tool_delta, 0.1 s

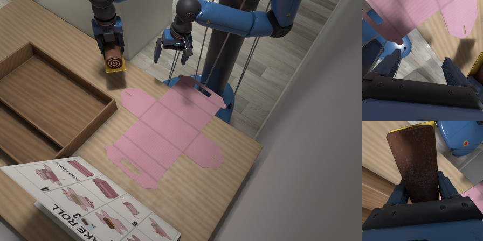R -197 741 687, 0 100 0, 97 0 25, 61. L 17 744 653, -21 98 -3, -97 -21 -13, 94. Base. Camera 1722, 7 88 47, 100 -8 0

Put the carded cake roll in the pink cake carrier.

R502510499500500511499 L500500500 B500500500
